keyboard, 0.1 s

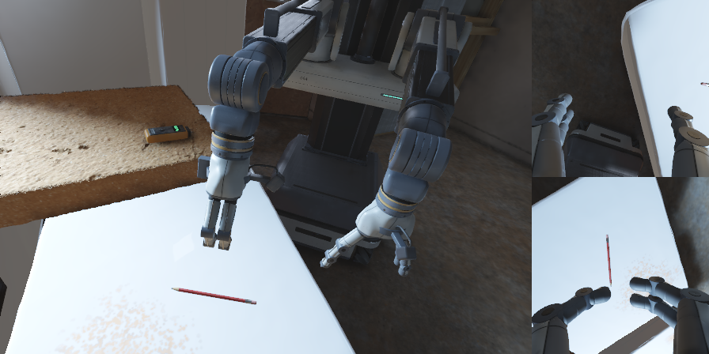R -33 367 332, -5 98 -20, -10 -20 -97, 22, tips 0 -20 129, 12 19 131, -12 19 131. L 239 437 354, 0 100 0, -100 0 -3, 126, tips 0 75 145, 12 -74 147, -12 -74 147. Camera 923, 6 58 81, 99 -11 0

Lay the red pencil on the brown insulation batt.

R> f1
